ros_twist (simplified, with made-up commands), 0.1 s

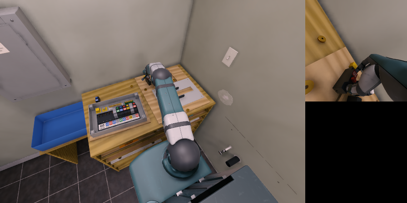R 802 -173 70, 2 -25 -97, 100 10 0, 26, tips 15 19 124, 15 75 125, 7 44 68. Base. Head -24 54. Camera 7 143 870, 54 -24 -81, -41 -91 0

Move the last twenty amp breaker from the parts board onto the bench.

twist: {linear: {x: 0.000, y: 0.000, z: 0.062}, angular: {x: 0.00, y: 0.00, z: 0.00}}
gripper: {position: 0.011}
thumb: {thumb_x: 0.000, thumb_y: 0.000, thumb_z: 0.000}
index: {index_x: 0.000, index_y: 0.000, index_z: 0.000}
middle: {middle_x: 0.000, middle_y: 0.000, middle_z: -0.014}
cmd_vel: {linear: {x: 0.000, y: 0.000}, angular: {z: 0.00}}
head: {pan: 0.00, tilt: 0.00}
